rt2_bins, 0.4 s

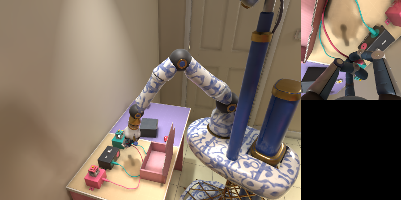R 425 356 110, 22 12 -97, 86 45 25, 14, tips 0 28 101, 8 0 129, -8 0 129. Base. Camera -244 846 892, 61 -61 -51, -73 -69 -4

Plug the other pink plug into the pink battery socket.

0 126 139 85 120 143 129 237 128 128 128 128 128 128 128 128 128 128 128 128
